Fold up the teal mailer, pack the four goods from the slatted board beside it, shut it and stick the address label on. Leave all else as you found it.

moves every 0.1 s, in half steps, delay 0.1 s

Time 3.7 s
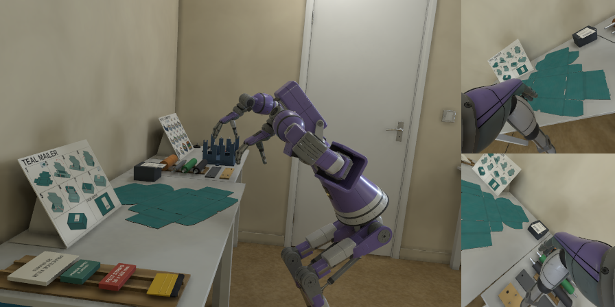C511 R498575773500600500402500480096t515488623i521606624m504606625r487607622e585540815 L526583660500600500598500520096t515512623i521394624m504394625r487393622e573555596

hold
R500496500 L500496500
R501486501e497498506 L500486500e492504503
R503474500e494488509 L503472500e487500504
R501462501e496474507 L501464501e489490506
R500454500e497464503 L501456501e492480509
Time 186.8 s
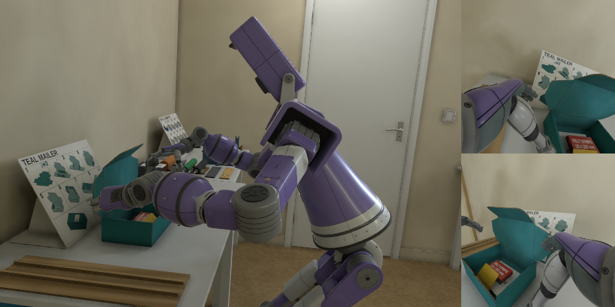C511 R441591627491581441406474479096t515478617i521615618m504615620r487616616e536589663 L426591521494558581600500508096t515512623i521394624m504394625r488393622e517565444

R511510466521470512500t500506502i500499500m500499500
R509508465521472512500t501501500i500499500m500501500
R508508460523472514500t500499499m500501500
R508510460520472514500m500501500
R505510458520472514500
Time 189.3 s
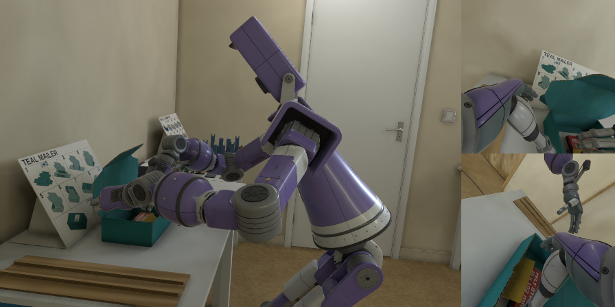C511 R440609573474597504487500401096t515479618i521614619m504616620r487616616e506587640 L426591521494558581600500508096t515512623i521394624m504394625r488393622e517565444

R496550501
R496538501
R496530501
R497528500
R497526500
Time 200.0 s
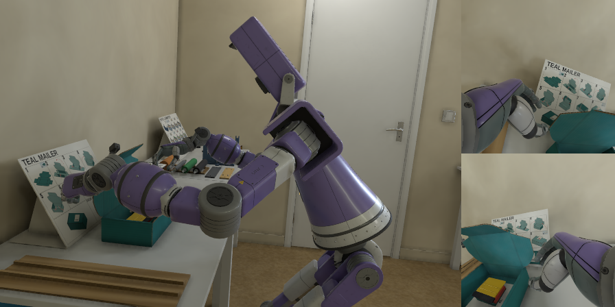C511 R437588637481565427402489516034t515522624i521571626m504572625r488572621e539589664 L402584523496558581600497507034t515477624i521429625m504429625r488428622e498570459

R455488520483524486500 L499498513500498500500e494494500
R434486511486520489500 L499498513
R419488497491512492500 L499500513
R421490484 L497500514
R444492465 L499500513
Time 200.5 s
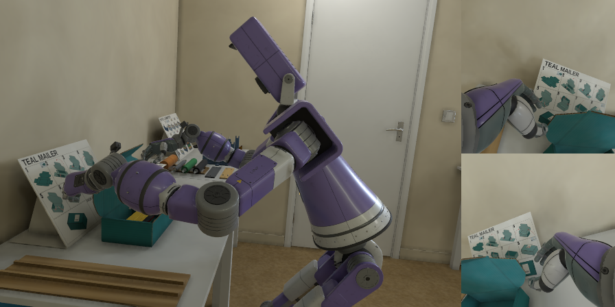C511 R421584639475557422406503533034t515522624i521571626m504572625r488571621e528586662 L401584526495558581600497508034t515477624i521429625m504429625r488428622e496570459

R468496455 L499500513
R488498466
L501500504
hold
L500500500
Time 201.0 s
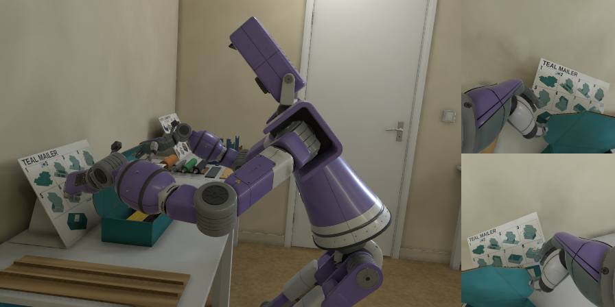C511 R415583633474558422406502533034t515522624i521571626m504572625r488571621e520585657 L401584528495558581600497508034t515477624i521429625m504429625r488428622e495570460

R500500497t500503500i500496499m500498500r500497500 L500500500t500498500i500503500m500503500r500503500
R498502482t500505500i500494499m500496500r500495500 L502500510t500495500i500505500m500505500r500505500
R497502466501500501500t500505500i500495500m500496500r500495500 L503500520i500505500m500505500r500505500
R495500462t500505500i500496500m500496500r500495500 L503500525500500503500t500496500i500505500m500505500r500505500
R495500462t500504500i500496500m500496500r500495500 L503498525t500496500i500505500m500505500r500505500
R497500463t500504500i500495500m500496500r500495500 L503500528t500496500i500505500m500505500r500505500
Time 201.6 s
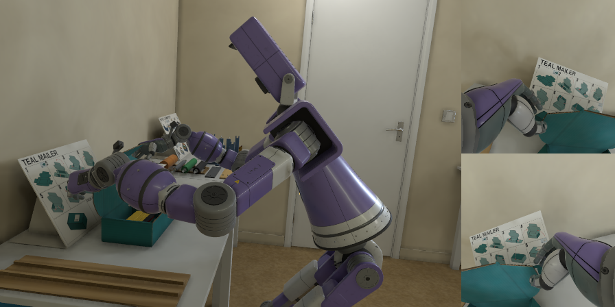C511 R414584627474558423406502533023t515528624i521565625m504567625r488566622e519587655 L402584532495558581600498508023t515473624i521434625m504434625r488434622e495571461

R498500467499500501500t500504500m500496500r500495500 L505500532t500496500i500505500m500505500r500505500
R500500480t500504500i500496500m500496500r500495500 L506502537t500496500i500506500m500505500r500505500
Rt500504500i500495500m500496500r500495500 L506500534t500496500i500506500m500505500r500505500
R499500499t500504500i500495500m500496500r500495500 L503500520t500496500i500506500m500505500r500505500
Rt500504500i500495500m500496500r500495500 Lt500496500i500506500m500505500r500505500
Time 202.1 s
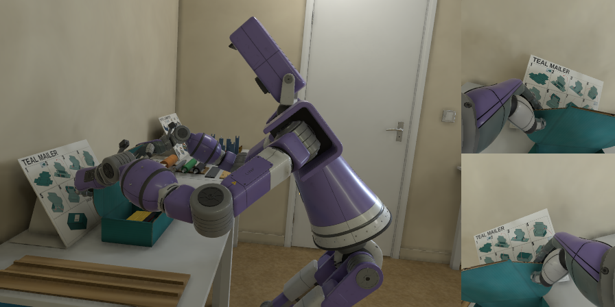C511 R414584621473558423406501533010t515534624i521558625m504561625r488558622e518588653 L403584540494558581600498508009t515467624i521443626m504442625r488442622e493572464

Rt500504500i500495500m500496500r500495500 Lt500496500i500505500m500505500r500506500
R501500499500502500500t500499500i500495500m500496500r500500499 L500500500t500499500i500502499m500501500r500501499
R506500497500514497500t500499500m500495500 Lt501484494i499509496m500503498r500504498
R511500494501526496500m500495500 Lt503469485i498517491m501507495r501506498
R513500493501532493500t501508497i500495498m500499499r500499500 L504500501499488499500t506460477i498520488m501510494r501506498
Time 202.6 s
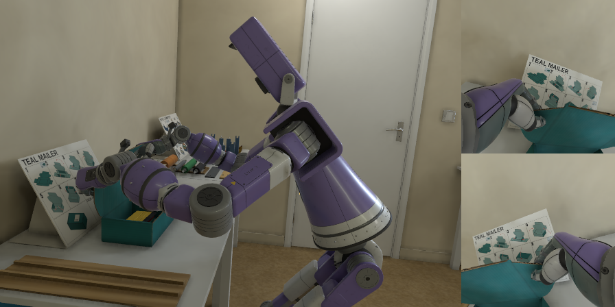C511 R414584621471558424407502537002t515535625i521551626m504554625r487556622e519589653 L403584541495558581600498508000t515464625i521451625m504448625r487446622e493572465

R511500491500534494500t503525490i499487494m500496497r500497499 L511500503497474497500r501506497
R511498491501534496500t505537481i498479489m500491494r501495498 L513498504497466494500t506461478i496522488m500511495r501507497
R513498490501534496500t507540478i497477488m501489494r501492497 L514498505500464494500i497524487m500512494
R513498490501534496500m501489494 L513498507500466494500r501507497e502514510
R513498487501534496500i498476487 L513498507499466496500e496514516
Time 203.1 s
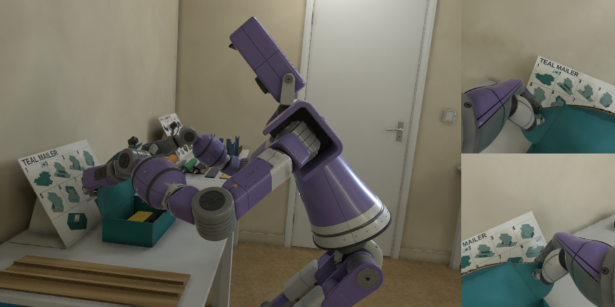C511 R416583619452560436423505563000t514539623i521550625m504553625r487557622e521594649 L405584541479560577596496529000t515461623i521450625m505448625r488446622e495575464

R513500484501534499500i498475486r501491496 L513498510499466496500
R512500481501534501500 L514498511500466497500
R514500480501534501500 L517500514499466499500
R515502479501534501500 L519500515499466501500
R515502479501534501500r501494498 L520500517500466503500
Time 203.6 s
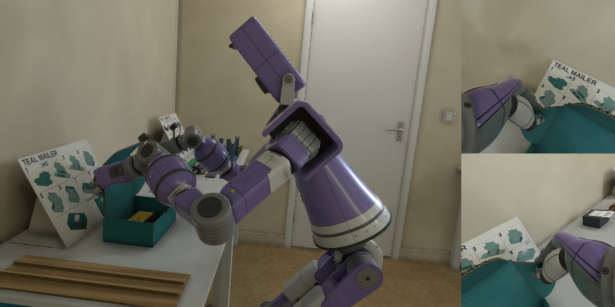C511 R419583617435561455446504584000t514539624i521550625m504553624r487555621e520599640 L408584542458562566582495557000t515461623i521450625m506448625r488447622e494580470

R512502479501530501500 L519500518500466503500
R507502484501520501500 L519500518499466501500e481518551
L517500520499468501500e481512548
L511500514499480501500
hold
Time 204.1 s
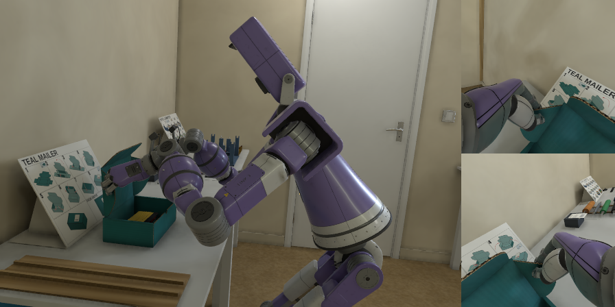C511 R422583614426560471465502594000t515539624i521550625m504552624r487553621e518602631 L412584544438561549561498579000t516461623i521449625m506449624r488448621e491585481

hold
R508504480503506500500t506535481i498477488m501492496 L513502518500494500500t505465480i498522488m499510494r500504499
R517506466506514500500t504528487i498481491m501495498r501496499 L526504531497486503500t504472486i498518491m499508496r500502499
R524512462506514508500t503520492i499485494m500497499r501498499 L534510533496486510500t502480492i499514494m499506498r500501500
R528518466506510517500t501515494i499487494m500498499r501500500e528522485 L537516528497490517500t501484494i499513495m499504499
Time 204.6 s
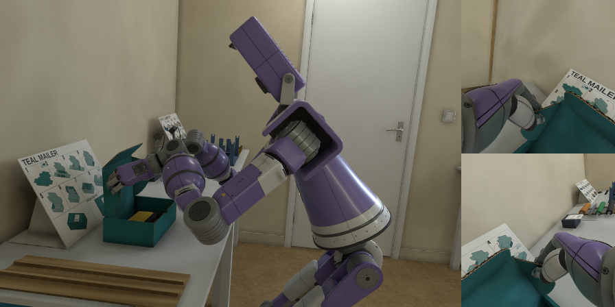C511 R424583612424561477471500596000t515540624i521552626m505552624r487552620e518603628 L414584547433561542554500584000t517461623i521448626m505449624r488450621e489587486

R534524474506504525500t499511496i496487495m500499500r500501501 L540524519500496525500t499487495i498512495m499502499
R534526480505498532500t496511496i494488495m500502501r500502501 L541528512503502534500t497489496i497511495m499501499e539530480
R534534485506496534500t496509497i496488496 L538534507503504534500t497491497i498511496m500500499e543526473
R531538488507498532500t497507498i498489496 L535538507502504533500t497493498i498511496e542524477
R528544491506498531500t498506498 L533542507500502531500t497494498i498511497m501500500e539524483
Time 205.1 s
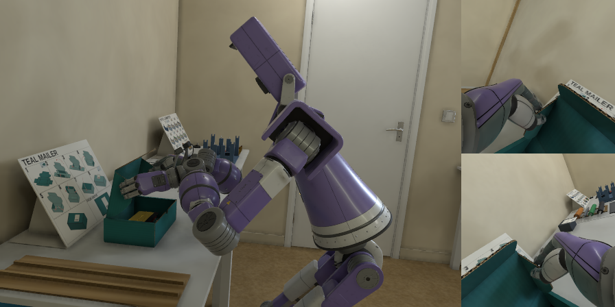C511 R432587607410541484478489597000t517539624i522554627m505552625r488553621e533610629 L424588548417541538546512588000t518461624i522445626m504449624r488450621e497594485

R525546491506498528500i499490496 L528546505500502531500i498511496
R523550491507500527500t498506498 L524550504500502528500t496495498i499511496
R518550493507500527500 L521550504499500527500m499501500
R518548493507500527500t498505498 L521548504498500525500t496495499
R520544494507500524500 L521546504498500525500t497494498i499508497m500501500
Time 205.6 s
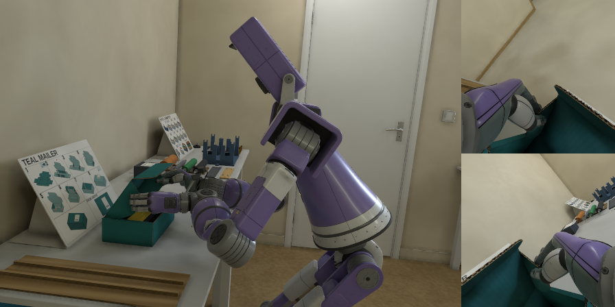C511 R439596606402515487484477596001t516538624i521555627m504553625r488553621e548613631 L431596548409515538540523589000t517463624i522447626m504449625r488450621e506600482

R510530493504500515500t498505498 L513530504499502516500
R501514496503498506500
L500508506
L500506506
Rt498504499i499492498
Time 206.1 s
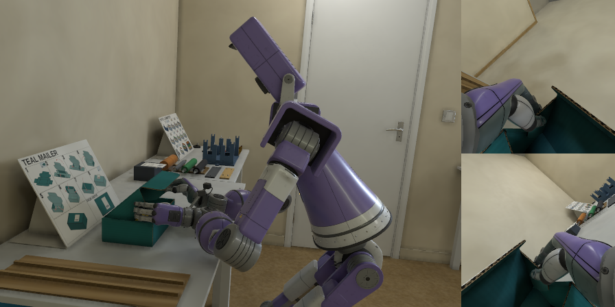C511 R442601606401503488488472595001t516537624i521555627m504553625r488553621e552613631 L434601547407503537536527589000t516464624i521447626m504450625r488450621e510602483

Rt500501500i500497499
Rt500499500i500501500
Rt500499500m500502500r500502500
Rt500499500i500505501m500503500r500503500
Rt500498500i500504500m500503500r500503500
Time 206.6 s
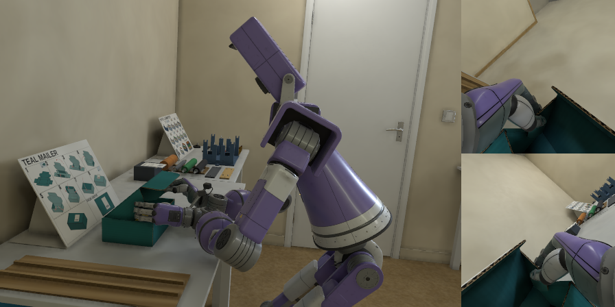C511 R442601606401503488488472595003t516535625i521555627m504553625r488553621e552613631 L434601547407503537537527589000t516464624i521447626m504450625r488450621e510602483

Rt500495500i500508499m500506501r500506500
Rt499496499i500512498m500506500r500507500
Ri500511497m500505500
Rt499500500i500505496
R503500500i500498499r499501501
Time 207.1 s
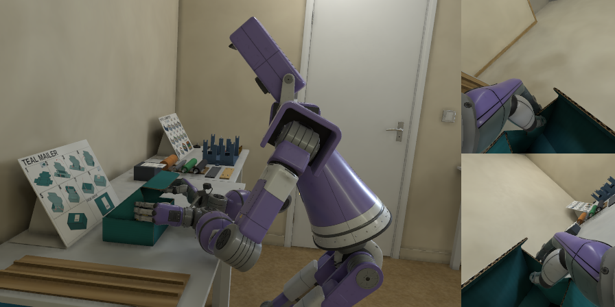C511 R442601606401503488487472595018t515531624i521568626m504562625r488562621e552613631 L434601548407503538537527589000t516464624i521448626m504450625r488450621e510602483

R525500502i500494500e517496514
R550498509501500499500i500494501m499500500e537494525
R554496516506498494500i500496501e544488535
R541492521508494489500
R516488527514490483500
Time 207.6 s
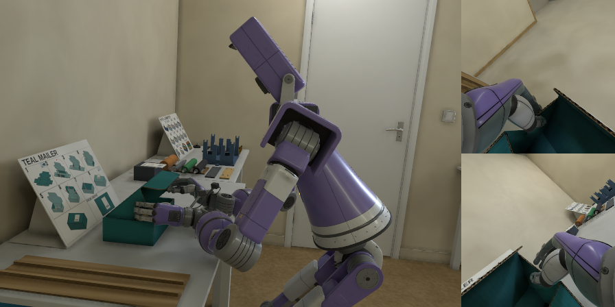C511 R450601607401506487486471595016t515531625i521563625m504562625r487563622e558612635 L434601548407503538537527589000t516464625i521448626m504450625r488450621e510602483

R492486528518486479500m501500500
R479484530521484476500
R479484530521484473500
R479482530521486473500
R478482529522486474500
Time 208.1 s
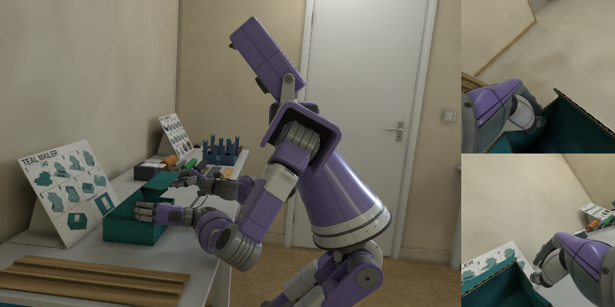C511 R449598614407528478468461586016t515531625i521562625m504562625r487563622e559604650 L434601548407503538537527589000t516464625i521448626m504450625r488450621e510602483

R478484529521484476500e468446564
R479484530519484474500
R478484531521484473500
R476484530521484473500
R478484529521484473500
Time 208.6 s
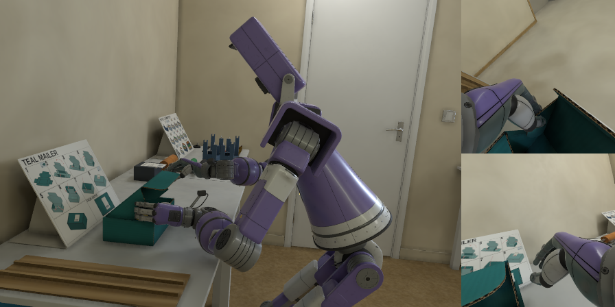C511 R444595622420554473447456573016t515531625i521562625m504562625r487563622e552590666 L434601548407503538537527589000t516464625i521448626m504450625r488450621e510602483

R481486526521486476500
R487490516513492484500
hold
hold
hold
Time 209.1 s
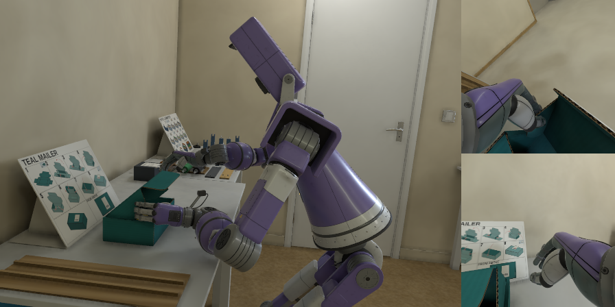C511 R441592627433570475433458561016t515531625i521562625m504562625r487563622e546579673 L434601548407503538537527589000t516464625i521448626m504450625r488450621e510602483

R497478492510488498500t500495500i500505500m500505500r500506500
R494454483520476497500t500489500i500511500m500511500r500511500
R494442480523472497500t500484500i500515500m500515500r500514500
R495444479524472495500t500485500i500515500m500515500r500514500
R494442477524470495500e473450516
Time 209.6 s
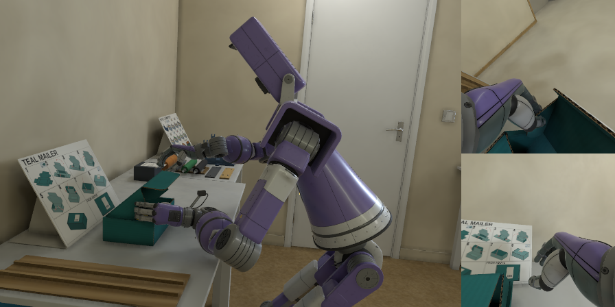C511 R440585624438574474425453547036t515521625i521573625m504573625r487573622e544573676 L434601548407503538537527589000t516464625i521448626m504450625r488450621e510602483

R495444470524472495500e469454512
R501450450521474493500e455476495
R509462428518478490500e437498478
R513480409513484490500e420516459
R514494399510492490500e410528446
